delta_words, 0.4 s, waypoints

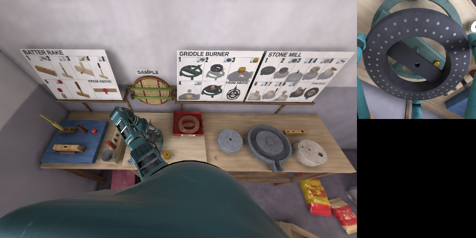R -217 757 379, 0 100 0, -99 0 -14, 148, tips 0 -86 151, 76 44 150, -75 43 150. Base. Camera 1715, 0 84 55, 100 0 0

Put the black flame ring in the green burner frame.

R down 9 near 1 tipaway 0 close 6t500537505i444470504m555469503 B500500500
